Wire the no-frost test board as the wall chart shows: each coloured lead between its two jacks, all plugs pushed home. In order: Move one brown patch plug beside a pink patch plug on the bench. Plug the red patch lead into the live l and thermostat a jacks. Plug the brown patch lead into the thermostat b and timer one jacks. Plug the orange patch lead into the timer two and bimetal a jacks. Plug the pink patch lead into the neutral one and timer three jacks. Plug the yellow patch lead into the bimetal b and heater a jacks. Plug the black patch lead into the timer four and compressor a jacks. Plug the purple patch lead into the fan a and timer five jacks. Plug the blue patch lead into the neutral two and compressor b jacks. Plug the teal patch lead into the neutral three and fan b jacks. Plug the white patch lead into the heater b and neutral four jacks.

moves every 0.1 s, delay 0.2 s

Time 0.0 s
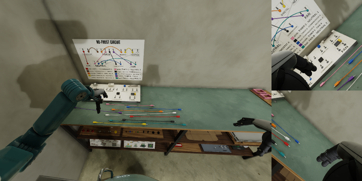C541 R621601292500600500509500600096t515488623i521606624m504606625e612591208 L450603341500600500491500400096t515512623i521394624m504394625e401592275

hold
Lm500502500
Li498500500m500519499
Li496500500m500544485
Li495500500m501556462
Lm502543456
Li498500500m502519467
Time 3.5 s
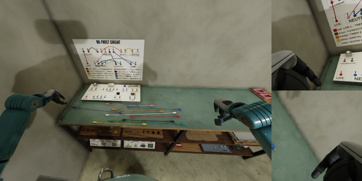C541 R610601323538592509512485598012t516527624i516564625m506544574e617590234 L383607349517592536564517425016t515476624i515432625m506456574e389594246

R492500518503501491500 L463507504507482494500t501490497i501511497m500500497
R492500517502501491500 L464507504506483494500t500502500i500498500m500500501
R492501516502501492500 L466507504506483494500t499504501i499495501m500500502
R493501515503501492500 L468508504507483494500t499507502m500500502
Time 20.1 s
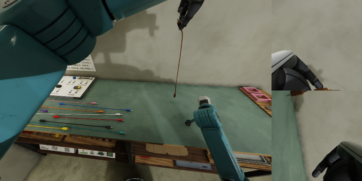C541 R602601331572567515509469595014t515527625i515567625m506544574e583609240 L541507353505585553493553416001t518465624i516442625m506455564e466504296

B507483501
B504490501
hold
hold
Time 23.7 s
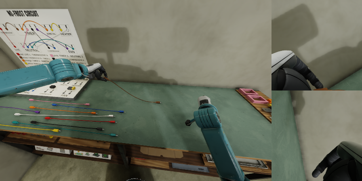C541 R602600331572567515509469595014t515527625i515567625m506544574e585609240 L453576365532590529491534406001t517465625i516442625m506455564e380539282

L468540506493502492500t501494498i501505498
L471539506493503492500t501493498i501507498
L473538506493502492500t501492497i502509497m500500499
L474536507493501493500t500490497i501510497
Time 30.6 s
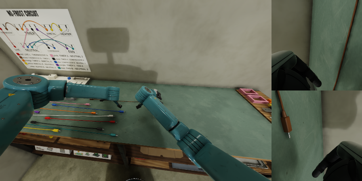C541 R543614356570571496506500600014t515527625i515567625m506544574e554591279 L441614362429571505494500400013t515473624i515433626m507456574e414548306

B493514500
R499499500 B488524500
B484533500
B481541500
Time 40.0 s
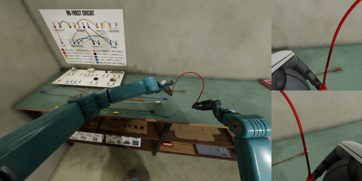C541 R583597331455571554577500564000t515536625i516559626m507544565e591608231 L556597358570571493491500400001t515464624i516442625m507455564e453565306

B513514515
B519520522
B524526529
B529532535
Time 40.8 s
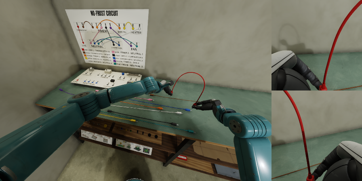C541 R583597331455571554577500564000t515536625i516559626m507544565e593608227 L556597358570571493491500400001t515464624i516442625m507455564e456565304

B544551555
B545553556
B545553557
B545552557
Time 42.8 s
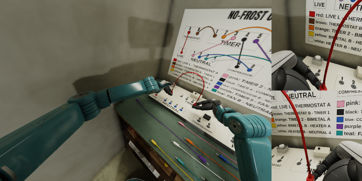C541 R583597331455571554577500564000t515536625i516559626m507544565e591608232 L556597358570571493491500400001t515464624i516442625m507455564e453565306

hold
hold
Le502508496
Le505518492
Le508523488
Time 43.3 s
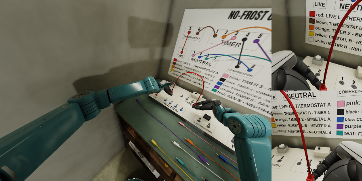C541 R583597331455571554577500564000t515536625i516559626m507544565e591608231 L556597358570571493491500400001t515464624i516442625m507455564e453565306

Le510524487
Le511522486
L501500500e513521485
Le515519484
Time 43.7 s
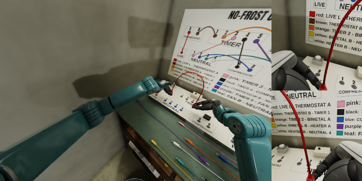C541 R583597331455571554577500564000t515536625i516559626m507544565e591608231 L556597358570571493491500400001t515464624i516442625m507455564e456573302

Le514516485
hold
hold
L499500500
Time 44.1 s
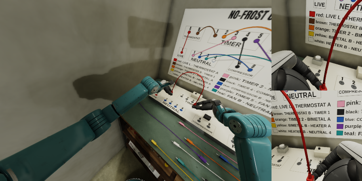C541 R583597331455571554577500564000t515536625i516559626m507544565e591608231 L556597358570571493490499400001t515464624i516442625m507455564e461581296

hold
hold
R481500510t502510497i501492498 L481500504500498500500e480498507
R461500519 L462499509499496501500e460496513
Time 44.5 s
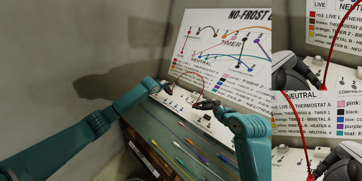C541 R583597331455571554577500564000t515536625i516559626m507544565e591608231 L556597358570571493491500400001t515464624i516442625m507455564e462581295

R450499525499500500500 L451499512498496501500t501493498e455498511
R451499525499501501500 L452499511498496501500t502492497i501507498e461501505
R453498524e478498532 L454499510498496501500t501493498i500505499
R456498524t501508497i501490497e487493531 L457500510498496501500t501495498
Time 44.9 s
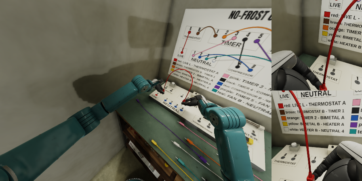C541 R568597339455571554577501564000t515537624i515560627m507544565e584610240 L541596361570571496496498400001t515464624i516441625m507455564e450581298

R467499530499500500500t502509497i502489497e499488532 L466503511498494501500
R481500536t501508498i501490497m500501499e501485532 L481505511499492500500i501506498
R500500542t501510497i502489496e501484531 L498509510500490500500
R512501547t501512496i502487496e501484529 L510513510500488500500
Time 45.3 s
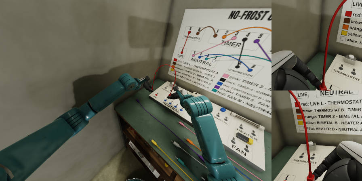C541 R552596351455571553578502563000t516537624i516559627m507544565e578607253 L525597366569572500504496400001t515464624i516441626m507455564e437582298

R518502549t501514496i502487496m500500499e502482528 L517513510500487500500t501494498
R518506548t501515495i502485495e503481527 L517514510500487500500
R516511544t502516494i503483494e506480524 L516513509500488500500t500493498i501507498
R515516541i503482494e507481521 L515512508500489500500t500494499i501506498
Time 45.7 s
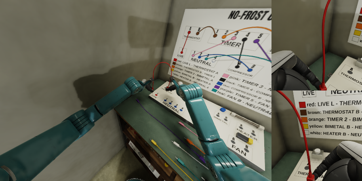C541 R555597367455572553577502563000t516537624i515559627m507545564e578600266 L528601370569572509518496402001t515464624i516441625m507455564e443584297

R513518536e502483518 L514510508500493501500t500493498i501508497m500500499e519494501
R511518531e497485516 L512510508t501494498i501506498e512489505
R508516527e498485515 L509508507501499500500t501495499i501505499m499500500e508489505
R507515523e501484514 L508507506e508491504
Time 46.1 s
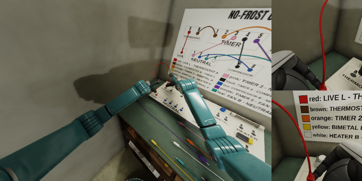C541 R561604386455572553577502563000t516538624i515559627m507545563e579592275 L535607374566572519532496405001t515464624i516442625m507455563e453583296

R508514520 L508506505500499500500m500501501e508492503
R507512518 L507505505e507492503
R503507511
L501501501
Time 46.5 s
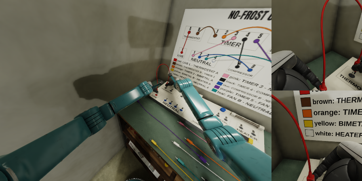C541 R564610396455572553577502563000t516538624i515559627m507545563e578585282 L538610377566572520533496406001t515464624i516441626m506455564e457579298

Rt501513496i503485495
Rt500509497i502489496
Rt500507498i502490497
Rt500508497i501491497m500500501
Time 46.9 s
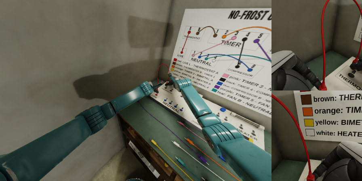C541 R564611398455571553577502563000t516538624i516559627m507545563e577583284 L539610377566572520533496406001t515464624i516441626m507456564e458578299

hold
hold
hold
hold
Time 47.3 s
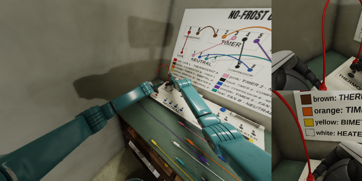C541 R564611397455571553577502563000t515537624i516559626m507545564e577583284 L539610377566572520533496406001t515464624i516441626m507456564e458578299

R501502500 L499502501
R502504500 L499504502e498497502
R502506500 L499506501e498496502
R501506500 L499506501e498497502
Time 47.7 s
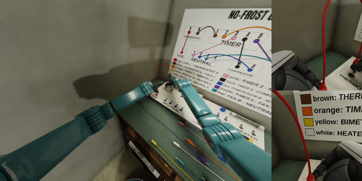C541 R565611397455571553577502563000t515537624i516559626m507545564e577583284 L539611377566572520533496406001t515464624i516441626m507456564e458578299

R499506499501500499500 L500507499502500500500e498500500
R498506499501500498500 L500506498504500501500e497502500
L501503498504500501500
R500502500 L500502499
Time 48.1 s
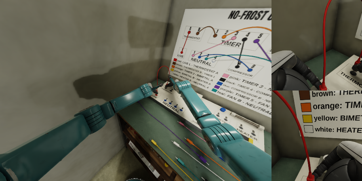C541 R565614397455571554577501563000t515537624i516559626m507545564e577584283 L538614378566572522534498406001t515464624i516441626m507456564e457577299

R500502500
hold
Rt501510497i501489497
R500501500t502512496i502488496
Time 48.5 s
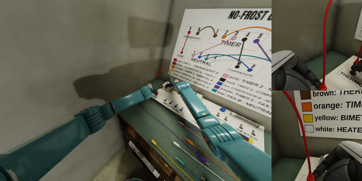C541 R565614397456572554577500563000t515537624i516559626m507545564e577584283 L539614377565572524534501406001t515464624i516441626m507456564e457578299

Rt502513496i502486496m500500499
Rt502514496 Lt499495498
R500501500500500499500t502522492i503478491 Lt499491497i501510497m500500501
R499502500t504531486i506468484m500500501 L501501499502500501500t500488496i502514495e499499501
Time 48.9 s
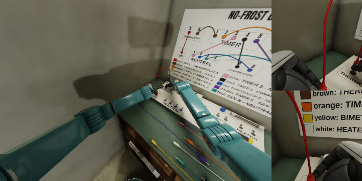C541 R565614397456572554577500563000t515537624i516559627m507545564e577585283 L539614377565572524534501406001t515464624i516441626m507456564e457578299

R499503500500500498500t504532484i507466482m500500501 L501502499503500501500t501487496m500499500e498498501
R498504500i507467483m499500500 L501504499503500501500t502484494i503517493m500499499e498498501
R498506500500500499500m500500499 L501506500t502481493i504519492e499498500
R499509501 L500508500501500500500t502478491i504522490m500500499e500499501
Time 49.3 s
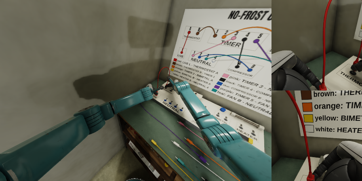C541 R565614397457572554577498563000t515538624i516558626m507545564e576585283 L539614377565572526534504406000t515463624i516442625m507455564e456578299

R500511500 L500509500t502475489i503524488e500499501
R500511500 L500510501t503473487i502527486e501498501
R500514500 L500513501t503472487i504529485e503499500
R499517500 L500516501499500501500e503500500
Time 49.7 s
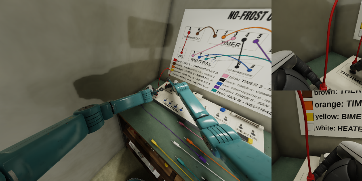C541 R565616398458572555577497563000t516538624i516558626m507545563e576585283 L539616377565571527533505406000t515463624i518442625m507455563e456577300

R500518500 L500516501i505529485e503501499
hold
Rt503531485i507466482 L500511500
hold
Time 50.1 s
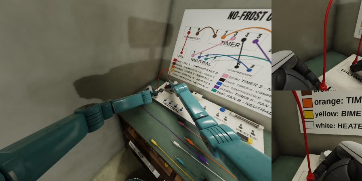C541 R565617398458571556577497563000t517539624i516558626m507545563e576585284 L539618378565571527533506406000t517462623i516442625m507455563e456576301

hold
R499513501498500500500
R499512501
R500508500499500500500 L500506500499500501500
R500502500t502527488i506470486 L500501500500500500500t501476489i504525488
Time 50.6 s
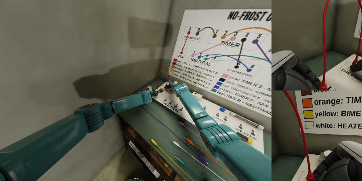C541 R565618398458571556577496563000t517538624i516558626m507545563e576585284 L539618378565571528533506406000t517462623i517442625m507455563e456576301

R500500500499500500500t501512496i502487496 L500500500t500490496i501511496
R499501500500500500500t501500500i500501500 Lt501500500i500499500
Rt500499500 Lt501501500
Rt500498500i500501500 Lt501501500i501499500
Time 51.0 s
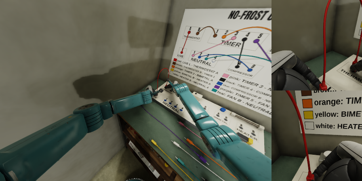C541 R565617397458571556577496563000t516538624i516559626m507545563e576586282 L539617377565571528533506406000t517463623i516442625m507455563e455576300

R500501501t500498500i500501500 Lt500502500i500499500
Rt500496500i499503499m500500501 Lt500505500i500496500m500500501
Rt499491500i499508498m500501504 Lt498509500i499493499m500501505
Ri499507499m500500505 L500500500i499494500m500500506
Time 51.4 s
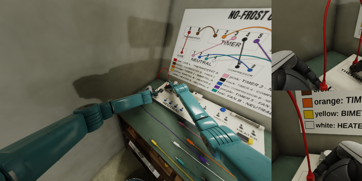C541 R564618397458571556577496563003t516536625i516561627m507545563e576586282 L539618377565571528533506406002t518465624i517439625m507455563e455576300

Ri500504500m500499508 Li499497500m499500506
Lt499502501m499500506
Ri500498500m499500503 Lm500501504
R500499500m499500502 Lm500501504
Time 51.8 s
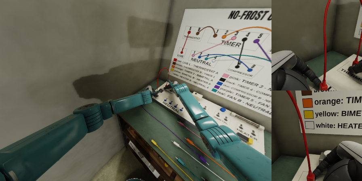C541 R564617397457571556577496563014t516528625i515568626m507545568e576586282 L538618377565571528533506406014t516473624i516433625m507456569e455576300

R503494496m500500502 L496495498m500500502
R506488492m500500502 L491488496
R508484487m500500502 L487483494
R507482484499500501500 L487483494499500499500
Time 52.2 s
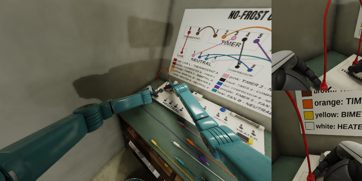C541 R565616397457571556577496563014t515527624i515567626m506544572e576586282 L538617376565571528533506406014t516474625i516433625m506457574e454576300

R505487487 L491489496
hold
hold
hold
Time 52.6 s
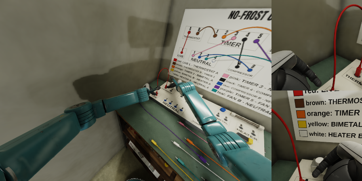C541 R568610391457571556577497563014t515527625i515567626m506544574e581589278 L533611374566570527534505406014t516474625i516433625m506456574e446576302

hold
hold
L501500500e503508495
Le506516490
Le509521486
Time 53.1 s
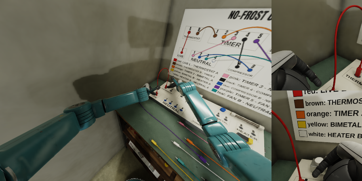C541 R568610391457571556577497563014t515527625i515567626m506544574e582589277 L533611374566570527533505406014t516474625i516433625m506456574e446576302

Le510520485
Le512519484
L500500500500500500500e513518484
L500500500e513515486
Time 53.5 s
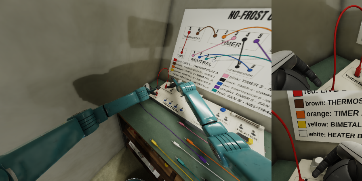C541 R568610391457571556577497563014t515527625i515567626m506544574e582589277 L533611374566571527533505406014t516474625i516433625m506456574e450583297

Le508508492
hold
hold
L500501500
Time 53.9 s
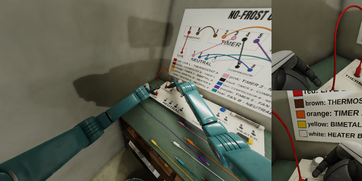C541 R567610391457571555577497563014t515527625i515567626m506544574e582589277 L533610374566571526533505406014t516474625i516433625m506456574e454588292

hold
R500499499 L499500500
R501493490500500501500 L495494497498500500500
R503485479499500502500 L489489493497500499500
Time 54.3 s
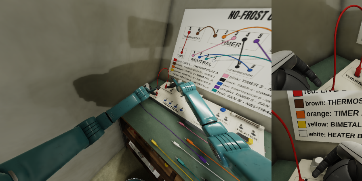C541 R568610391457571556577497563014t515527625i515567626m506544574e582589277 L533611374566571527533505406014t516474625i516433625m506456574e454589292

R505479471e520508482 L485485491497503498500
R504477468 L483485490497507499500
R503475465 L481483489498511500500
R501473462 L479482488500515500500
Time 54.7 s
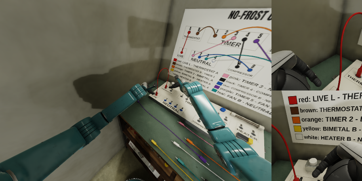C541 R569603382456571555578499563014t515527625i515567626m506544574e586592273 L528606371567570522531501405014t516474625i516433625m506456574e449589292

R498471461 L477481487500518500500
R496472464 L477481487500518500500
R496482477 L485486491500512500500
R498493490 L494494496
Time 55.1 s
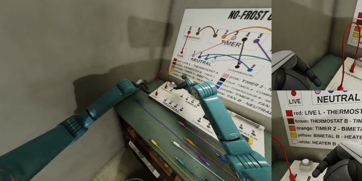C541 R569592367456571555578499563014t515527625i515567626m506544574e593595265 L520599366570571507510500400014t516474625i516433625m506456574e436588293

Re504497500 L500499500499502500500
hold
hold
hold
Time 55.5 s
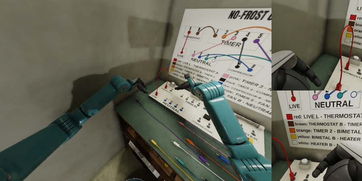C541 R568589362456571555577499563014t515527625i515567626m506544574e595595263 L517596364571571501502500400014t516474625i516433625m506456574e430586294

B499499499
R500500500500500501500 B496495496
B491488492
B486482487
R502500499 B481476483
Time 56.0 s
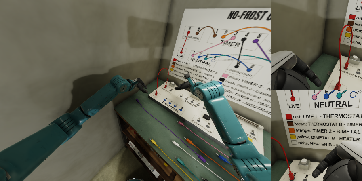C541 R568589362456571555577499563014t515527625i515567626m506544574e596594263 L517596364571571501502500400014t516474625i516433625m506456574e430586294

L500500499 B477470479
B472465475
B468460471
B465456468
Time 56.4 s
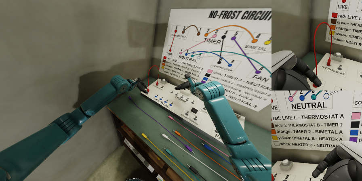C541 R568589362455571555577500563014t515527625i515567626m506544574e596594263 L517596364571571501502500400014t516474625i516433625m506456574e430586294

B462453465
B460451463
B458448462
B456446461
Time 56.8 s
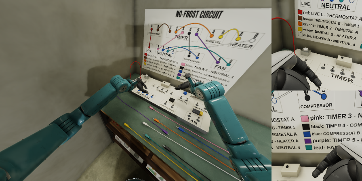C541 R568589362455571555577500563014t515527625i515567626m506544574e595594263 L517596364571571501502500400014t516474625i516433625m506456574e430586294

B455445460
B455446460
B456446460
B457447461
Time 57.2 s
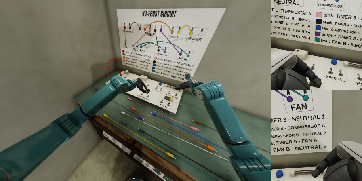C541 R568589362455571555577500563014t515527625i515567626m506544574e595594263 L517596364571571501502500400014t516474625i516433625m506456574e430586294

B459449462
B461452464
B464455467
B467459470
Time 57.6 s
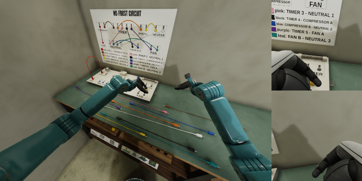C541 R568589362455570555577500563014t515527625i515567626m506544574e595594263 L517596364570571501502500400014t516474625i516433625m506456574e429586294

B471463473
B475468477
B479473481
B484479485
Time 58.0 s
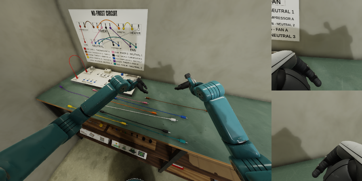C541 R568589362455570555577500563014t515527625i515567626m506544574e595594263 L517596364570571501502500400014t516474625i516433625m506456574e429586294

B489485489
B494492494
hold
hold
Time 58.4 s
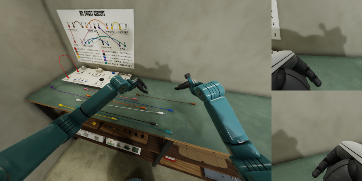C541 R568589363455570555577500563014t515527625i515567626m506544574e595594263 L517596364570571501502500400014t516474625i516433625m506456574e429586295

hold
hold
hold
hold
